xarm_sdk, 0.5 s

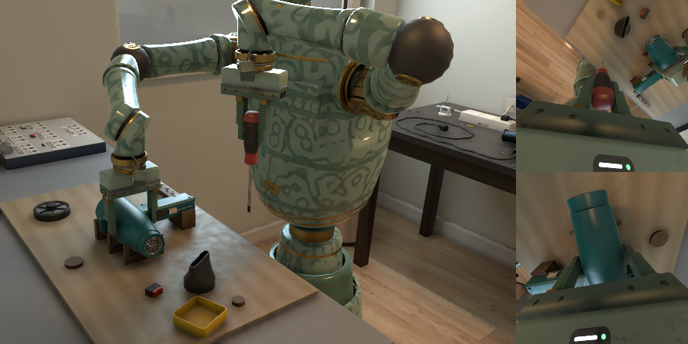R 525 -4 76, 0 0 -100, 100 2 0, 79. L 359 176 291, 0 0 -100, 50 -86 0, 29. Base. Camera 926 902 586, -58 -72 -37, -79 61 4
right.set_servo_cartesian([524.6, -4.4, 76.0, 179.8, 0.3, 90.9])
right.set_gripper_position(610)
left.set_servo_cartesian([358.9, 176.1, 290.9, 179.9, 0.0, 30.2])
left.set_gripper_position(222)
base.move(0.0, 0.0, 0.0)

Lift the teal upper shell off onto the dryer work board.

right.set_servo_cartesian([525.0, -4.4, 85.3, 179.8, 0.3, 90.9])
right.set_gripper_position(533)
left.set_servo_cartesian([358.8, 176.0, 291.2, 179.9, 0.0, 30.2])
left.set_gripper_position(9)
